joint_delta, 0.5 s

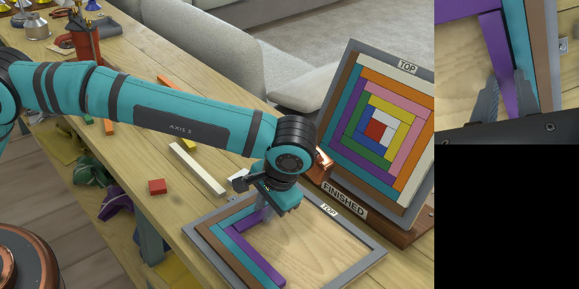R joints 39 29 73 11 89 -48, 732 -495 33, -3 27 -96, -12 96 27, 20. Base. Camera 329 -1047 719, 37 71 -60, 88 -47 -1

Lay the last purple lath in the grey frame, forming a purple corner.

R500500500500501500522 B500500500
